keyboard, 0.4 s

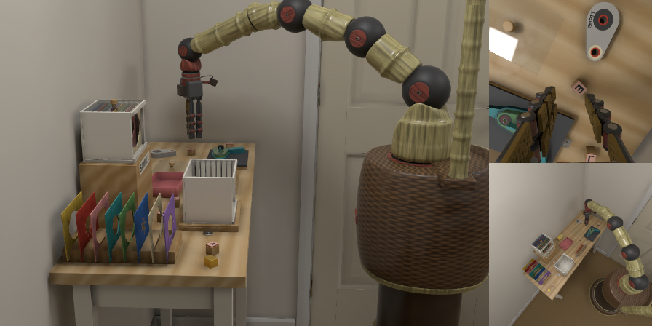R -177 500 2069, 1 100 0, -42 1 91, 40. Camera 594, 0 29 96, 100 -1 0

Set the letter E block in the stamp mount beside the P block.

> a7 f13 w13 e20
